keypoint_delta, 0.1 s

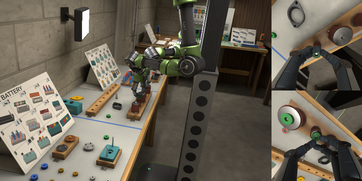R 92 538 1479, 1 100 -4, 47 -4 -88, 0, tips 0 -10 142, 12 14 144, -12 -4 141. L 60 545 1333, -3 100 -1, 79 3 61, 6, tips 0 16 143, 12 2 140, -12 -17 147. Base. Camera 648, 3 36 93, 100 -8 0

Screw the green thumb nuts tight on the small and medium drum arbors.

R506506503502500505497501503t500518490i500481494m500494496 L502500498498500493505500505t500478489i500505497m500525488
